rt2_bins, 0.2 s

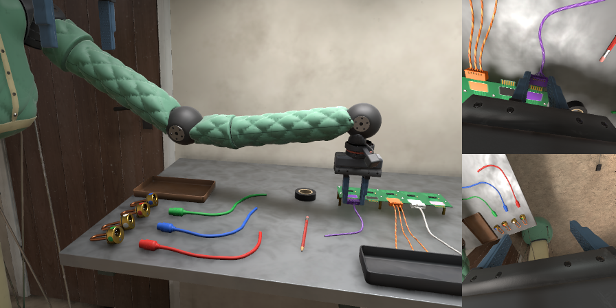R 618 -175 423, 0 0 -100, 0 -100 0, 110. L 1030 300 46, 0 2 -100, -99 -14 0, 32. Camera 1017 -617 401, -33 91 -26, 94 34 1

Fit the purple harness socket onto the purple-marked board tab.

0 128 128 128 128 128 128 0 128 131 129 128 128 128 255
